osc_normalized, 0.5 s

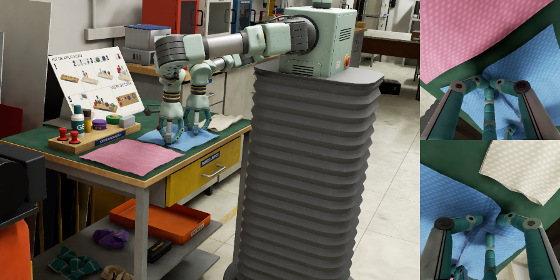R 435 71 814, 0 0 -100, -100 3 0, 31, tips 0 -23 142, 18 11 141, -22 13 142. L 446 244 814, 1 0 -100, 100 -4 1, 1, tips 0 8 143, 7 -6 142, -7 -6 142. Base. Camera -467 1701 1382, 44 -85 -31, -88 -47 6

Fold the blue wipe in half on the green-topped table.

[0.000, 0.000, 0.000, 0.000, 0.000, 0.000, 0.63, 0.000, -0.021, 0.043, 0.037, 0.020, 0.060, -0.034, 0.020, 0.054, 0.005, -0.004, 0.019, 0.000, 0.000, 0.000, 1.00, 0.000, 0.000, 0.000, 0.000, 0.000, 0.000, 0.000, 0.000, 0.000, 0.000, 0.000, 0.000]
